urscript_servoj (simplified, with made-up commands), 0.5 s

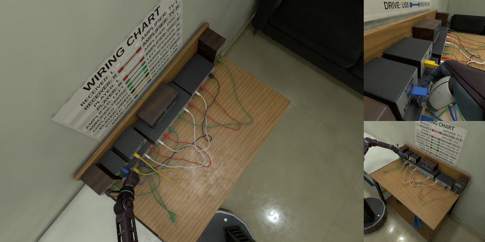R joints 101 3 115 83 41 23 -85, 454 -590 123, 43 -42 -80, -72 -69 -3, 9, tips 8 28 103, 12 61 107, 5 37 53, -9 36 47, -18 35 43. Torso joints 561. Base. Camera 186 -525 1240, -3 -24 -97, -99 14 0
servoj([1.7678, 0.0594, 2.0051, 1.4459, 0.7137, 0.3929, -1.4775])
rq_move(228)
set_thumb([0.008, 0.028, 0.103])
set_index([0.012, 0.061, 0.107])
set_middle([0.005, 0.037, 0.053])
set_ring([-0.009, 0.036, 0.047])
set_little([-0.018, 0.035, 0.043])
set_torso([0.561])
set_base([0.000, 0.000, 0.0000])

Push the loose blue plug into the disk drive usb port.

servoj([1.8796, 0.0194, 1.9723, 1.5057, 0.6251, 0.5039, -1.5796])
rq_move(203)
set_thumb([0.012, 0.019, 0.105])
set_index([0.013, 0.060, 0.106])
set_middle([0.005, 0.036, 0.060])
set_ring([-0.009, 0.034, 0.054])
set_little([-0.018, 0.033, 0.049])
set_base([0.000, 0.000, -0.0006])
